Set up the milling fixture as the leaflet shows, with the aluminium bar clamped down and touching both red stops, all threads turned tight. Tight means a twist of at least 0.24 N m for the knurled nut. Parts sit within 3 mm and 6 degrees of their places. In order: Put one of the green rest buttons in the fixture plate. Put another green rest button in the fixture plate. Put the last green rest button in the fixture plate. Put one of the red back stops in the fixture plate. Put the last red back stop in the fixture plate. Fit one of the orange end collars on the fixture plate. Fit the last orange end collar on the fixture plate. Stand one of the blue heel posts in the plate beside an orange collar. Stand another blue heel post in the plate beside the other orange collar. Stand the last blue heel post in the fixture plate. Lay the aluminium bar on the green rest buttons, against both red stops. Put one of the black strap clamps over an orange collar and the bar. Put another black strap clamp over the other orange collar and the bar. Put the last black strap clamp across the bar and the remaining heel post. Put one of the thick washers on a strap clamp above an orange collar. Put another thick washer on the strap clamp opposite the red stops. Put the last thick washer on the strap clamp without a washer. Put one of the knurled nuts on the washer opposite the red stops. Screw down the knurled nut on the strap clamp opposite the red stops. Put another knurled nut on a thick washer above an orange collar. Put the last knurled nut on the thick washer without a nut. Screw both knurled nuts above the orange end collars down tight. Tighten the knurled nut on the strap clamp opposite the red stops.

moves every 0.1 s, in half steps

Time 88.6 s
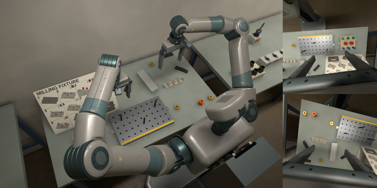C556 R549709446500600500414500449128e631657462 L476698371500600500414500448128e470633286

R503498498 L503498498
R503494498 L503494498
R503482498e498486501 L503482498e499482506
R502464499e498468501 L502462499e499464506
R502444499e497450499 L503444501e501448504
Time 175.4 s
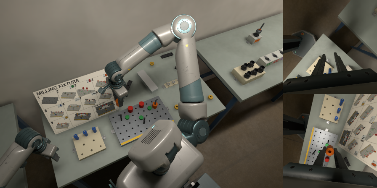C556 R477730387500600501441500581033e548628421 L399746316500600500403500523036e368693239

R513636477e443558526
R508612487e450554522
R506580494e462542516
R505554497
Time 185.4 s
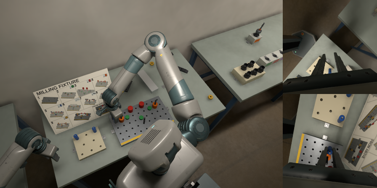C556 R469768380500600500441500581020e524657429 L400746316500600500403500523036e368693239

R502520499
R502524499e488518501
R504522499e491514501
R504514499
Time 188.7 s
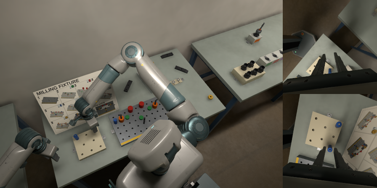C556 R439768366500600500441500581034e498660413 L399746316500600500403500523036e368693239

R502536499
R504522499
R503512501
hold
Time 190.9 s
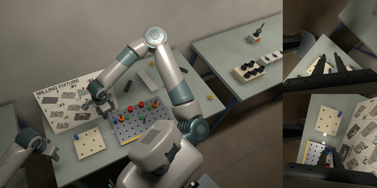C556 R457743374499600500441499580020e521643421 L400746316500600500403500524036e368693239

R649486571e653498556
R652496572e662508551
R651500575e669516543
R653500573e676526536
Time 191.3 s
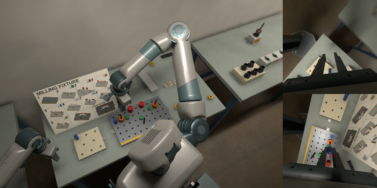C556 R483741388499600500441500580020e548643430 L400746316500600500403500523036e368693239

R653500573e684534526
R653500573e690544515
R651502575e696554501
R652502572e697566488
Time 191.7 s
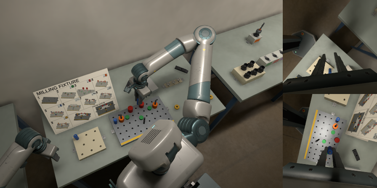C556 R507741400499600500441500580020e579649432 L400746316500600500403500524036e368693239

R652506572e697578474
R649512571
R644526567e673622456
R630542562
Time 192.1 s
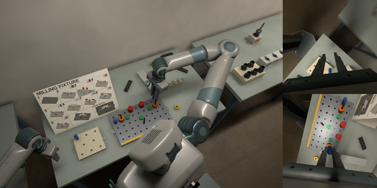C556 R531743411499600499441500580020e612664427 L400746316500600500403500523036e368693239

R598568545
R562588528
R531596513
R512590504e502542503
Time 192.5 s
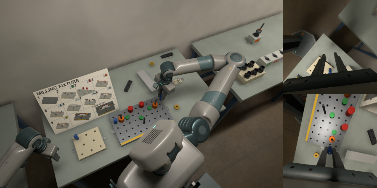C556 R541757416500600500441500581020e625679422 L400746317500600500403500523036e368693239

R504572499
R503552498
R503530498
R502514499
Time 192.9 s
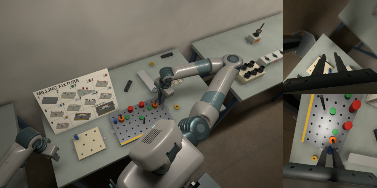C556 R541765416500600500441500581020e625684422 L400746317500600500403500524036e368693239

hold
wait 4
R501498497
R498498497
hold
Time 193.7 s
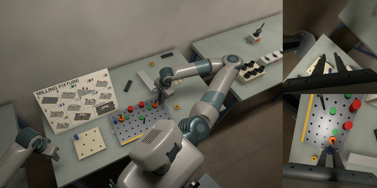C556 R541766416500600500441500581020e625684423 L400746317500600500403500523036e368693239

hold
hold
hold
R502502499
R502508499
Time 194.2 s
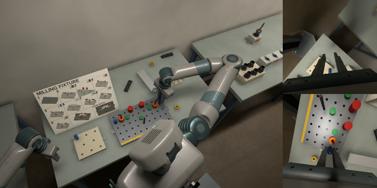C556 R541766416500600500441500581020e624684423 L400746317500600500403500524036e368693239

R502514499
R501516497
R501520497
R501524497
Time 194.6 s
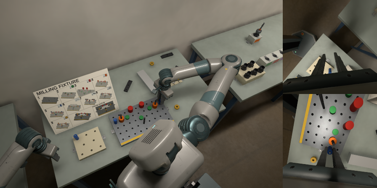C556 R541769416500600500441500581020e624684423 L400746317500600500403500523036e368693239

R501520497
R501512497
hold
hold
hold
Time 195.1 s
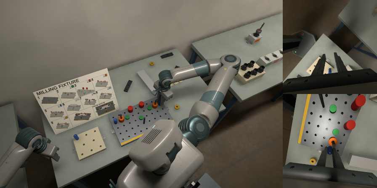C556 R541772416500600500441500581020e623685424 L400746317500600500403500524036e368693239

R502500499500500500511 L506502508
R502498499 L511506524
R502484499 L521512553
R500462500 L533516581
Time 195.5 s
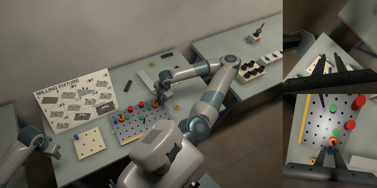C556 R541771416500600500441500581031e623685423 L401747320500600500403500523036e367693243

R498426504500506500500 L544520608
R495394511500516500514 L550524625
R484378537500548500500 L551528630
R472380567500580500515 L549534624
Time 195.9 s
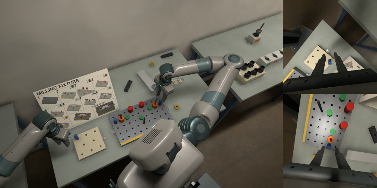C556 R540757418500600500448500585045e625682422 L408751339500600499403500524036e368696266

R460406594500606500500e457456522 L538540597
R451434610500622500514e444454528 L528546568
R448462617500628500500e436458531 L515542536
R446480620500630500500e430464532 L506534513
